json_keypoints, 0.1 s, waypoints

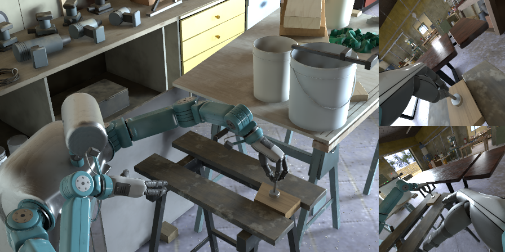R 470 -46 1009, -4 90 -43, 99 -3 -15, 96, tips 15 -12 123, 21 106 124, 4 106 125. L 785 219 893, 16 -3 -99, -97 17 -16, 0, tips 15 -41 124, 21 -50 125, 4 -56 126. Camera 1028 -1085 1899, -32 79 -52, 94 35 -4
{"right": {"points": [475.4, -154.0, 1060.5, 413.1, -44.4, 1017.4, 527.8, -47.3, 1000.2], "thumb": [15.0, -12.0, 123.1], "index": [21.2, 105.6, 124.3], "middle": [4.0, 106.3, 125.3]}, "left": {"points": [766.4, 222.8, 1011.2, 775.7, 220.8, 891.1, 795.1, 217.5, 894.3], "thumb": [15.1, -41.3, 124.0], "index": [20.9, -49.8, 124.6], "middle": [3.7, -56.3, 126.0]}}

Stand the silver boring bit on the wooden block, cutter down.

{"right": {"points": [475.8, -154.0, 1060.5, 413.1, -44.5, 1017.5, 527.8, -47.1, 1000.2]}, "left": {"points": [766.5, 222.7, 1006.2, 775.7, 220.8, 886.1, 795.1, 217.5, 889.3], "thumb": [16.4, -50.5, 120.8], "index": [20.3, -45.6, 123.0], "middle": [4.3, -50.5, 123.3]}}
